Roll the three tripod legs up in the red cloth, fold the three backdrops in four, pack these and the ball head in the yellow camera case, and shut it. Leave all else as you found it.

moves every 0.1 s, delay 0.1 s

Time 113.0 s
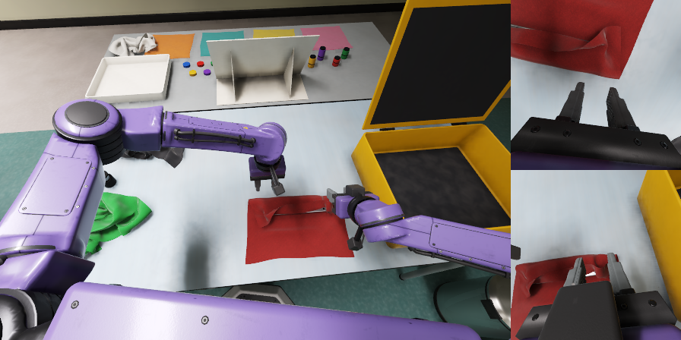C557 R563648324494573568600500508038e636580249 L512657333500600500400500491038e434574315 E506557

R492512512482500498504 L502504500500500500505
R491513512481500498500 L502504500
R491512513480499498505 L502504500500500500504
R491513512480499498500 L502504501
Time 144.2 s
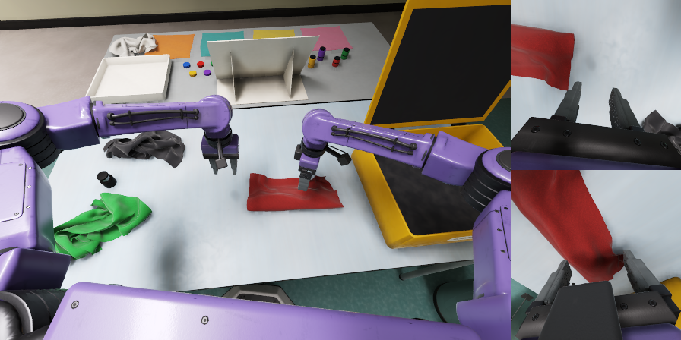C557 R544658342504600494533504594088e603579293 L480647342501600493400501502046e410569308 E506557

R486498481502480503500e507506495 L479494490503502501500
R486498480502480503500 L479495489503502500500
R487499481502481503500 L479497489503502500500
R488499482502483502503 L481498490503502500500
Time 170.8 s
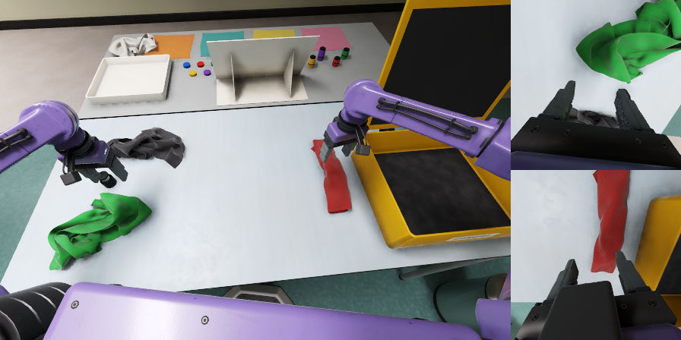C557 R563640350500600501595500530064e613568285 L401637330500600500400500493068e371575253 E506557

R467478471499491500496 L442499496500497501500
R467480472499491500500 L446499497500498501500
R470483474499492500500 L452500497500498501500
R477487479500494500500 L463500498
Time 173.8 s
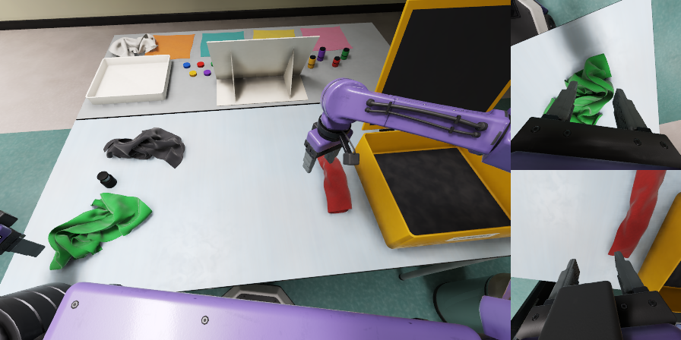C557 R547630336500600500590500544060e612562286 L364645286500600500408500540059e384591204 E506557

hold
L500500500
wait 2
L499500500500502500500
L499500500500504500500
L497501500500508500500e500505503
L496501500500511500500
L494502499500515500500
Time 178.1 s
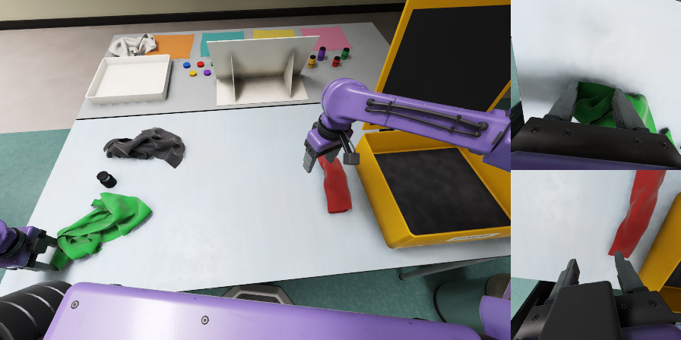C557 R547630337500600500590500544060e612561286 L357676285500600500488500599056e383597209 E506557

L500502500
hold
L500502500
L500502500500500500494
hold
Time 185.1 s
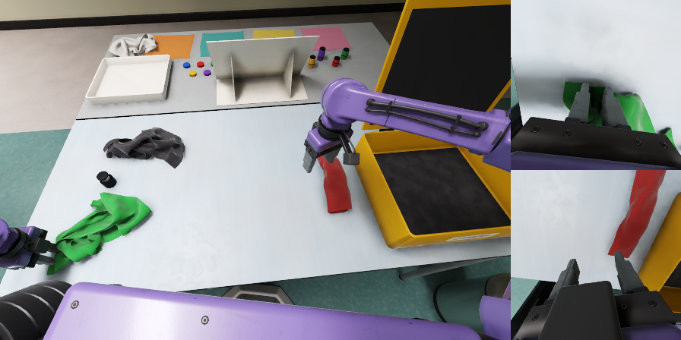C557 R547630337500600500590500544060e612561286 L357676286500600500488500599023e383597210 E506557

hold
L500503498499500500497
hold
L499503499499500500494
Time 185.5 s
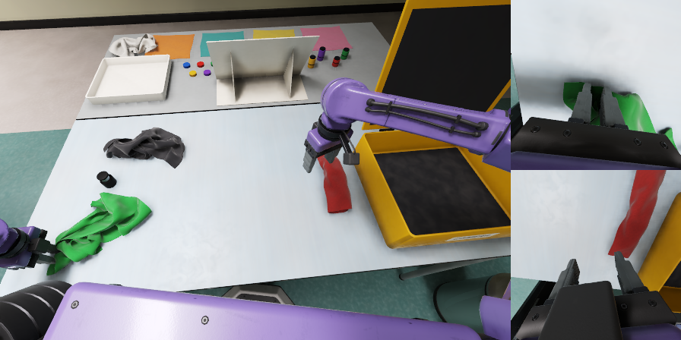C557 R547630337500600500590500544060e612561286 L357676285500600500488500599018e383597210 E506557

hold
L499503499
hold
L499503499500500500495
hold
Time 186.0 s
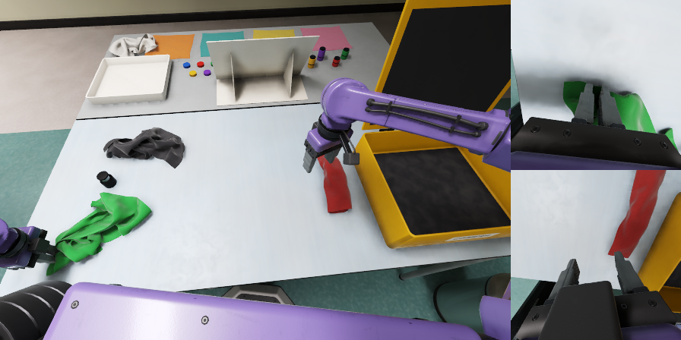C557 R547630337500600500590500544060e612561286 L357676285500600500488500599013e383597210 E506557

hold
hold
L499503499499500501495
hold
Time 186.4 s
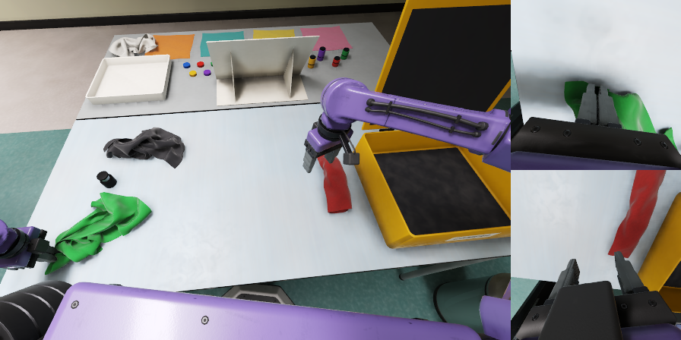C557 R547630337500600500590500544060e612562286 L357676285501600500488500599003e383597210 E506557

hold
L500503500500500500500
hold
hold
hold
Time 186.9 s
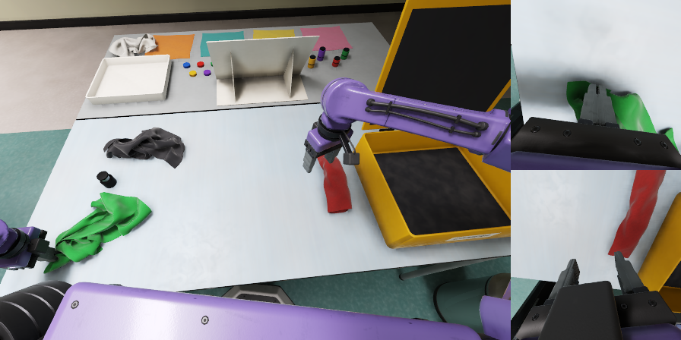C557 R547630337500600500590500544060e612562286 L357676285500600500488500599003e383597209 E506557

hold
hold
L499502500
hold
L499503500
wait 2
L500498500
L500493500
L501483500
L503471501
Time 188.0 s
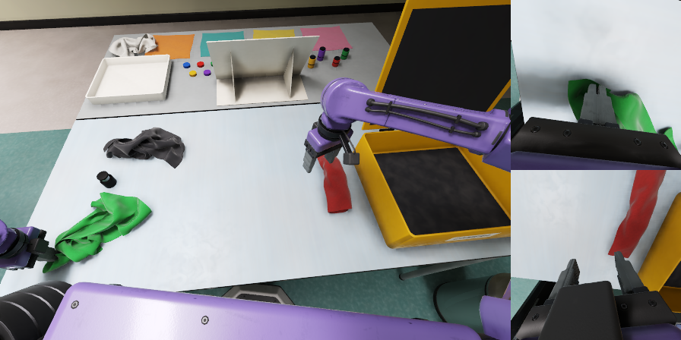C557 R547630337500600500590500544060e612561286 L357675285500600500488500599003e383596209 E506557

L505460501e500488493
L508454501e500487493
L511453501499498500500e500487493
L513453502499496500500
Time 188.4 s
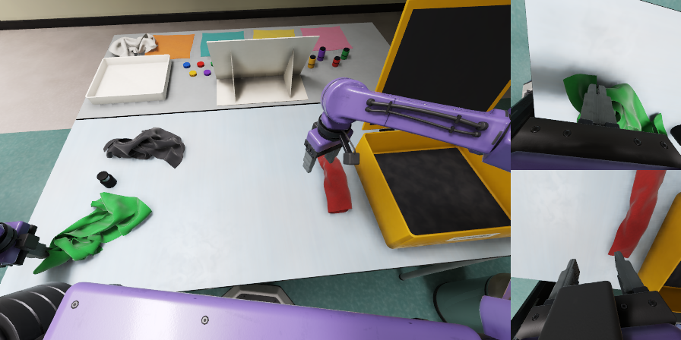C557 R547630337500600500590500544060e612561286 L358664285500600500488500599003e383593207 E506557

L517454504499493500500
L521455505500492500500
L526456507500491499500
L529457508500491499500
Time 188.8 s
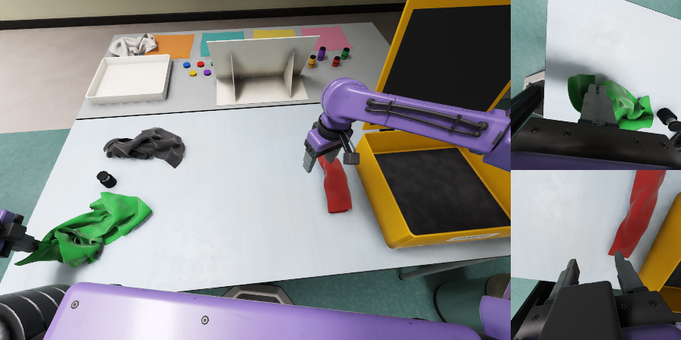C557 R547630336500600500590500544060e612561286 L362651286499600500483500599003e383587205 E506557

L531458510499490499500e494483504
L533459510499490500500e493481507
L533459511499490500500e492482509
L533459510499491500500
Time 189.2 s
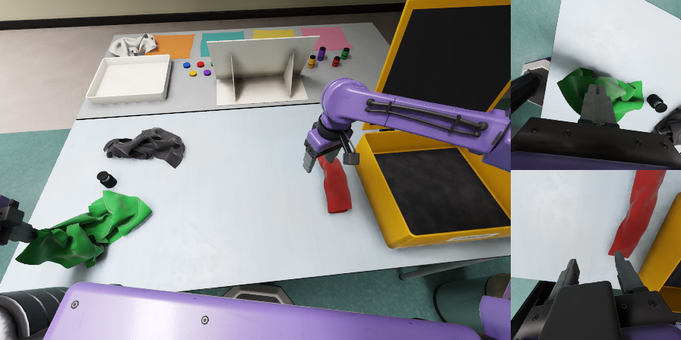C557 R547630337500600500590500544060e612562286 L373636289500600500471500596003e381581206 E506557

L532459510500491499500
L531459510500491499500
L531460510500491499500
L532460511500491500500
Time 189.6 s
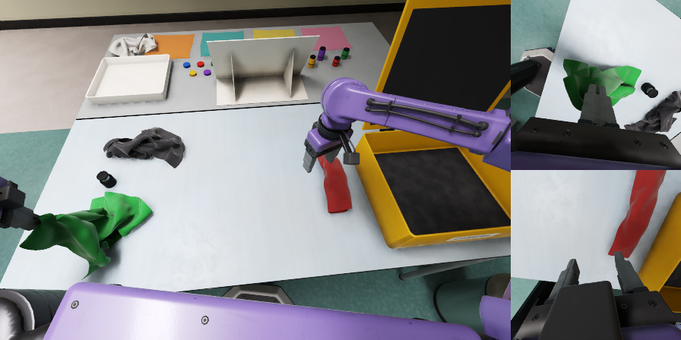C557 R547630336500600500590500544060e612561286 L383622292499600500462500592003e379575209 E506557

L532461511500491500500
L533461511500491500500
L533462511500490499500
L533462511500491499500
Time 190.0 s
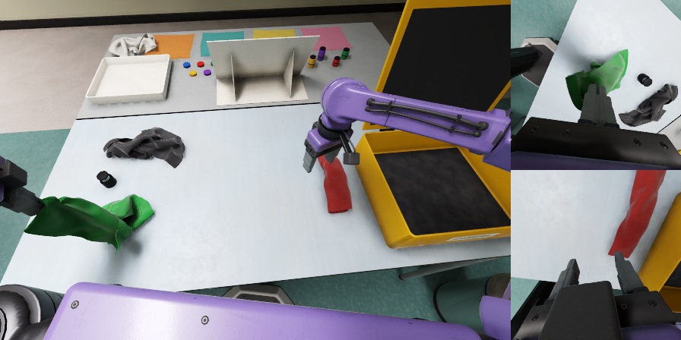C557 R547630336500600500590500544060e612561285 L393609296499600500453499588003e376568215 E506557

L531465511500491499500
L528469510500493499500
L521477508499494499500
L515485505
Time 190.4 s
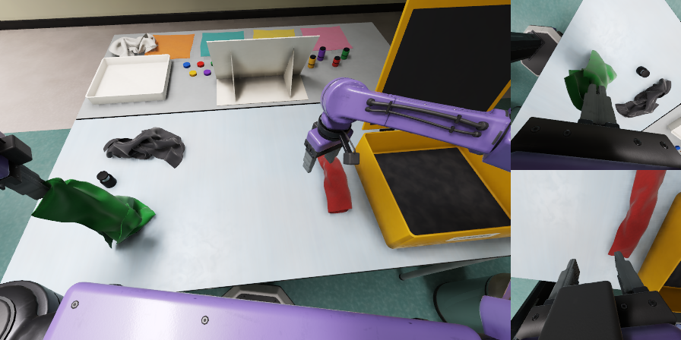C557 R547630337500600500590500544060e612561286 L402598299499600500445499584003e374563224 E506557

L508492503
L504496501500499500500
hold
hold
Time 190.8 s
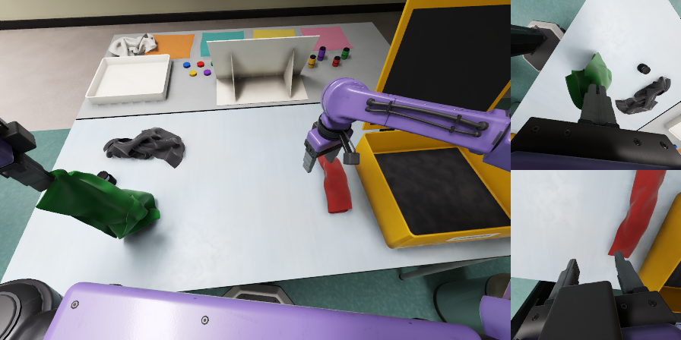C557 R547630336500600500590500544060e612561285 L407593301500600499442501581003e373561228 E506557

L500500500
hold
hold
hold
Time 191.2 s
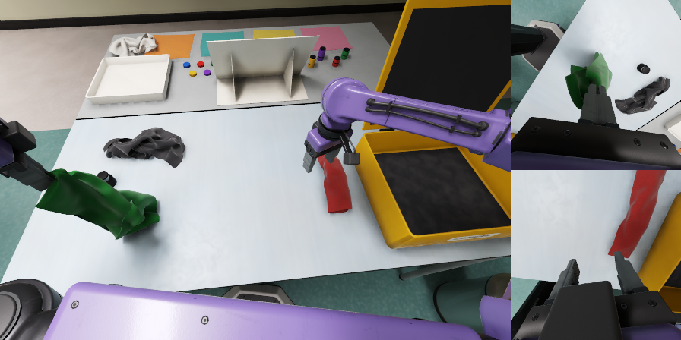C557 R547630336500600500590500544060e612561286 L407593301500600499441500581003e373561228 E506557

hold
hold
hold
L503496501501500499500
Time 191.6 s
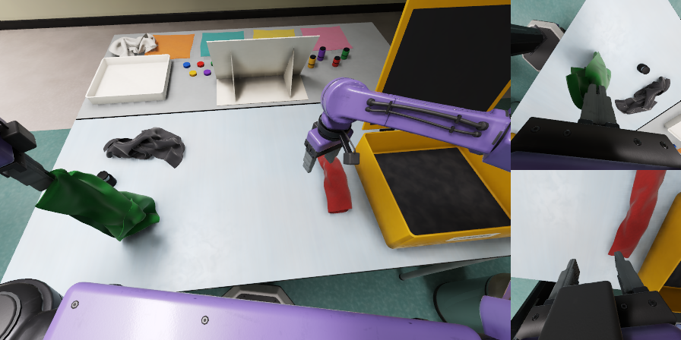C557 R547630336500600500590500544060e612561286 L407593301500600499441500581003e373561228 E506557

L507492503502500498500
L515483506503500496500e496507514
L523476509504499495500e494512526
L531468514505500493500e493514538
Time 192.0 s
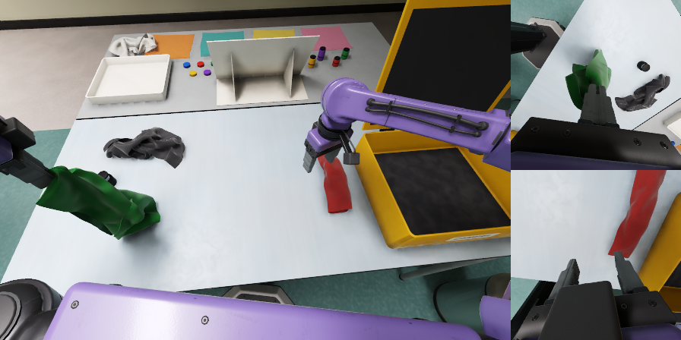C557 R547630337500600500590500544060e612561286 L409591302501600501441500581003e373561229 E506557

L536464517506500492500e495514548
L539462520506500491500e497513554
L539463521507500490500e501510557
L540464523507500490500e505507556
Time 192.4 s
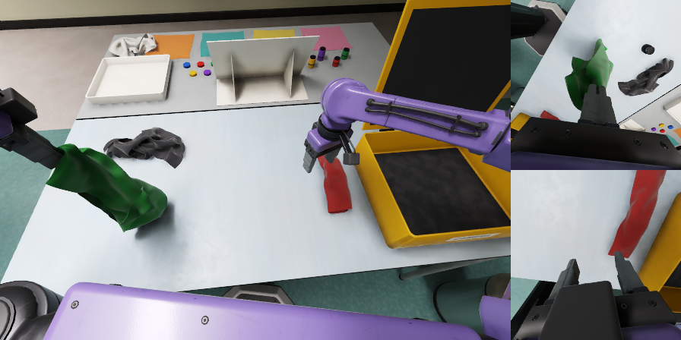C557 R547630336500600500590500544060e612561286 L420580306509599507441500581003e371566243 E506557

L540465524507500490500e510502553
L540467525507500490500e512495548
L540469526507500490500e512491540
L540471526507499491500e513486535
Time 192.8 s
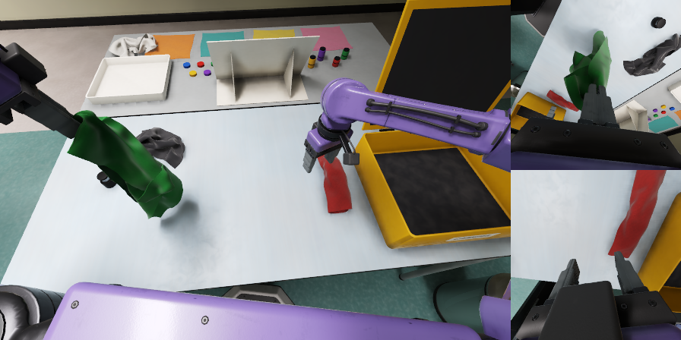C557 R547630336500600500590500544060e612561286 L433569314520597514441500581003e373568261 E506557

L539474527507499491500e514486532
L539475529507499492500e515486531
L538477531507500492500
L538478533507500492500
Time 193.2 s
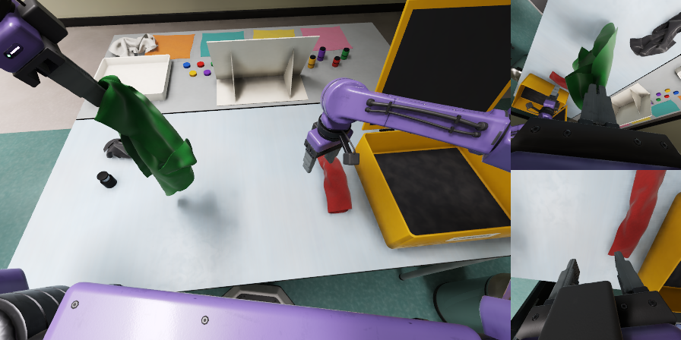C557 R547630337500600500590500544060e612562286 L445560323529593521441500581003e378563273 E506557

L538479535506500491500
L538479537506500491500
L538480538506500491500e526497534
L538481540507500492500
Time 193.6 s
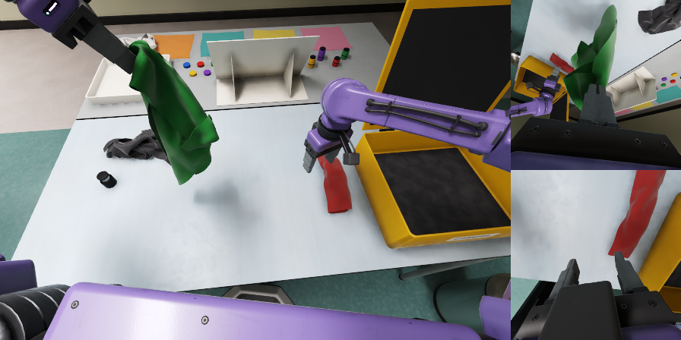C557 R547630336500600500590500544060e612561286 L458553334537589527441500581003e385559284 E506557

L538483542507500492500
L537484544507500492500e527493525
L536486544506500492500e528495524
L533488543506499492500
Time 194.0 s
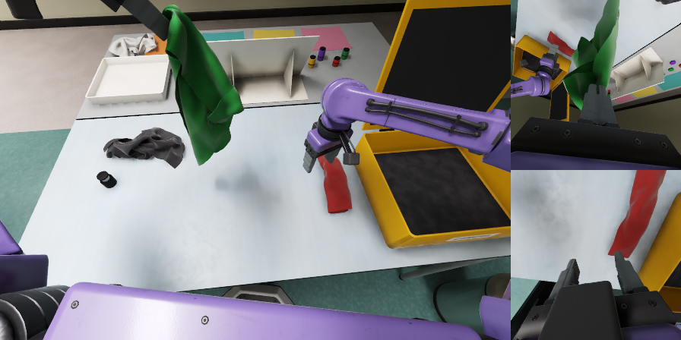C557 R547630336500600500590500544060e612561285 L470547347544584532441500581003e394558295 E506557

L530490539506499493500
L523494531505499494500
L515496521
L508499512
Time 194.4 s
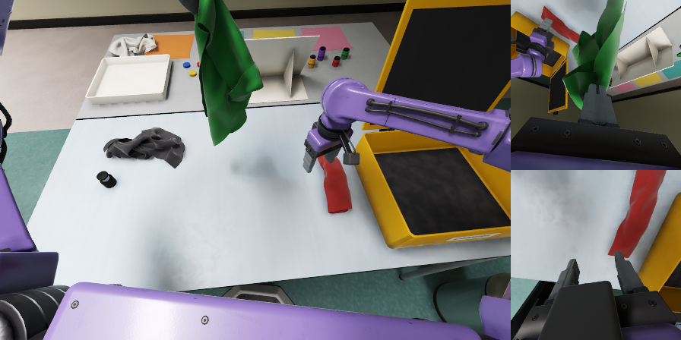C557 R547630336500600500590500544060e612561285 L480543359550578536441500581003e403556301 E506557

hold
L500500502501500499500
hold
hold
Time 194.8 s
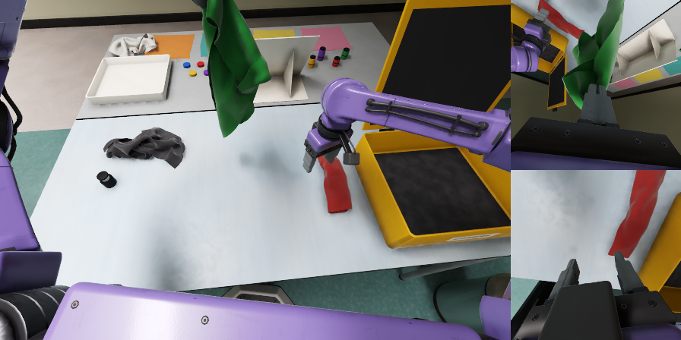C557 R547630336500600500590500544060e612561286 L483543362552577538441500581003e405556302 E506557

hold
hold
E502495
E506478
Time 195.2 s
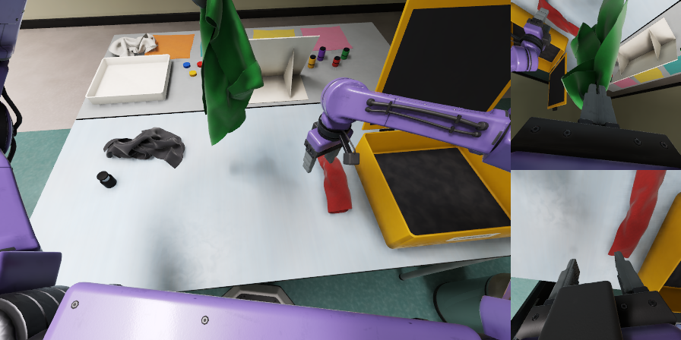C557 R547630336500600500590500544060e612561285 L482543362552576538441500581003e405557302 E506557

E511459
E513450
E510461
hold
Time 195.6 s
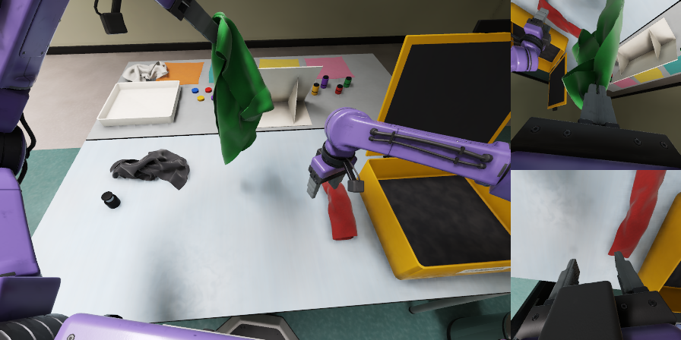C550 R550632333500600500591500541060e614564280 L487545361553576536444500583003e407559304 E508550

hold
hold
hold
hold
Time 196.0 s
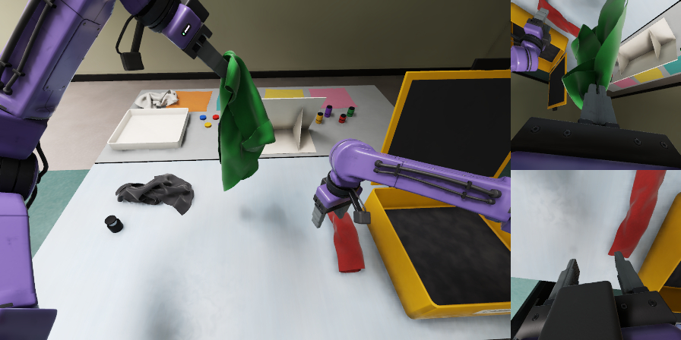C545 R552634332500600500592500539060e615565277 L489547361554576535445500584003e408560305 E509546

hold
hold
hold
hold
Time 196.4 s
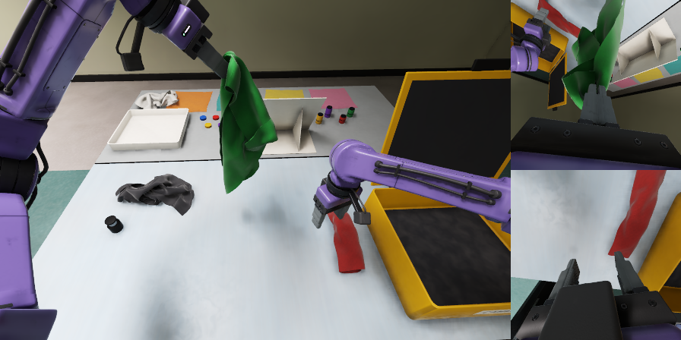C545 R552634332500600500592500539060e615565277 L489547361554576535445500584003e408560305 E509546

hold
hold
hold
hold
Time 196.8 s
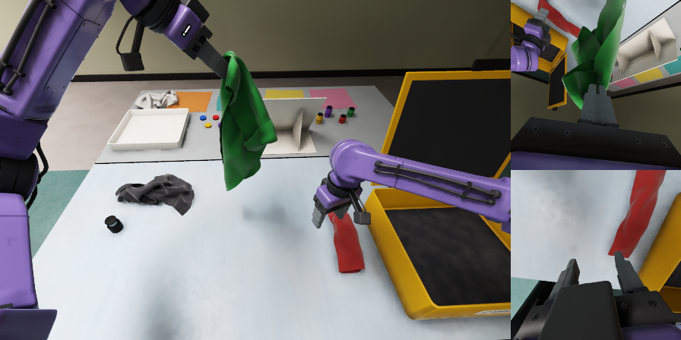C545 R552634332500600500592500539060e615565277 L489547361554576535445500584003e408560305 E509546

hold
hold
hold
hold
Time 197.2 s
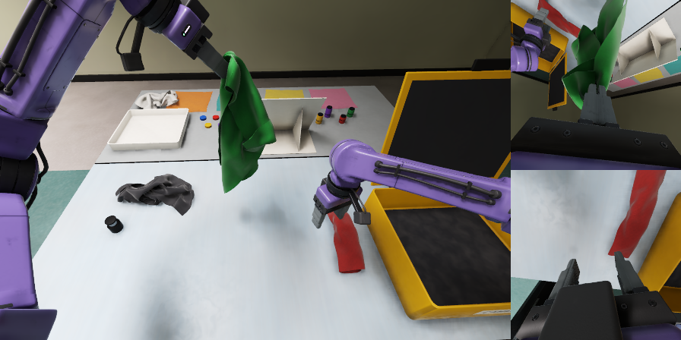C545 R552634332500600500592500539060e615565277 L489547361554576535445500584003e408560305 E509546

hold
hold
hold
hold
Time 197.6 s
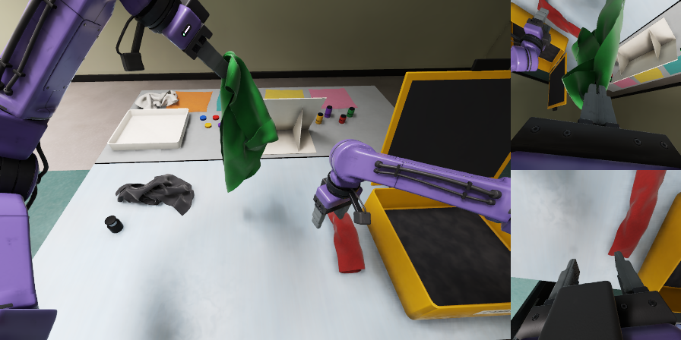C545 R552634332500600500592500539060e615565277 L489547361554576535445500584003e408560305 E509546

hold
hold
hold
hold
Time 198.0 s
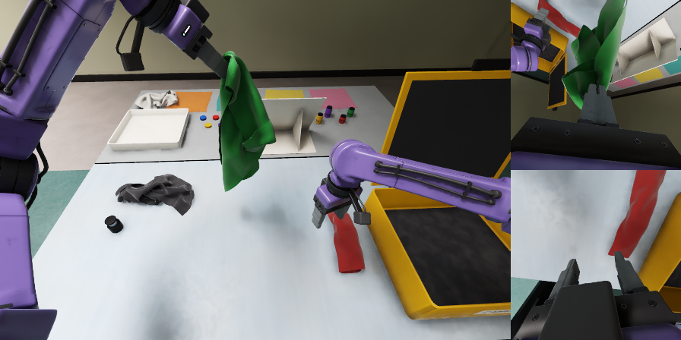C545 R552634332500600500592500539060e615565277 L489547361554576535445500584003e408560305 E509546

hold
hold
hold
hold
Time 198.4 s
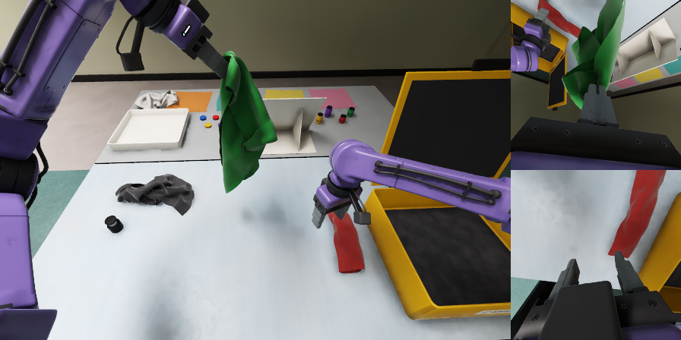C545 R552634332500600500592500539060e615565277 L489547361554576535445500584003e408560305 E509546

hold
hold
hold
hold
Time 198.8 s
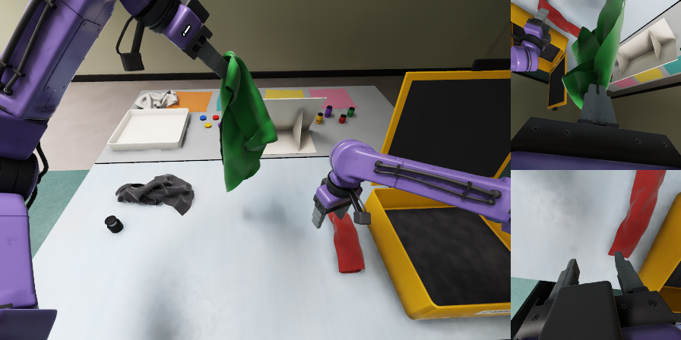C545 R552634332500600500592500539060e615565277 L489547361554576535445500584003e408560305 E509546

hold
hold
hold
hold
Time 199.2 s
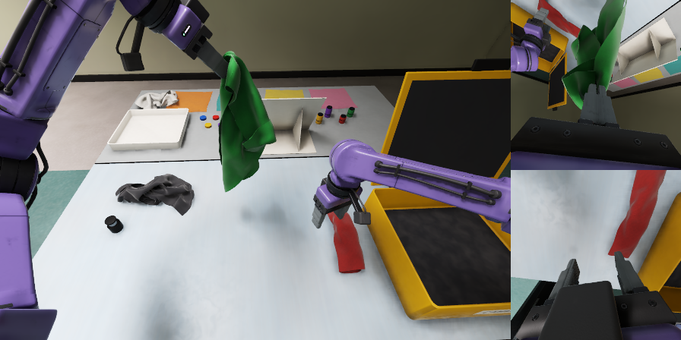C545 R552634332500600500592500539060e615565277 L489547361554576535445500584003e408560305 E509546

hold
hold
hold
hold
